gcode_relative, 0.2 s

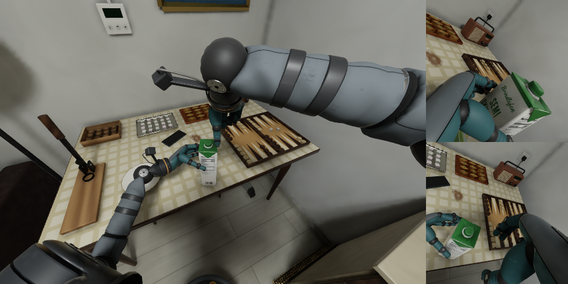R 426 127 333, 0 0 -100, 98 21 0, 61, tips 15 9 124, 23 85 125, 7 84 125, -10 41 66, -22 39 60. L 470 201 159, 33 -93 -17, -94 -34 0, 96, tips 15 13 123, 21 -102 126, 4 -105 126, -13 -106 121, -27 -99 105. Camera 132 32 581, 69 27 -68, 36 -93 0

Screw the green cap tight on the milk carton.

T1 G91 G1 X0.4 Y0.1 Z-0.1 A0.0 B0.0 C0.0 S61.0
T2 G91 G1 X-11.1 Y32.3 Z3.0
T2 M100 (little) 0.3 -1.1 -0.6
